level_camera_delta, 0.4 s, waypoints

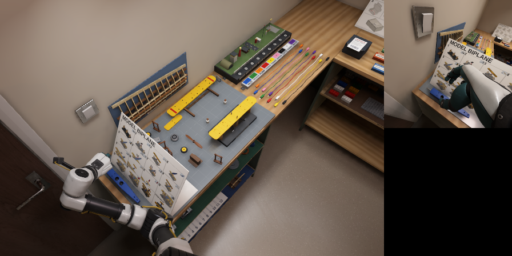R -418 978 495, -33 92 23, 53 -2 85, 49, tips 15 15 125, 24 79 126, 6 79 126, -10 40 66, -21 39 60. Base. Camera 2071, -3 82 57, 100 4 0

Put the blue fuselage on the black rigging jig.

R509655525488527450499t500500500i500500500m500500500r500500500l500500500 B500500500
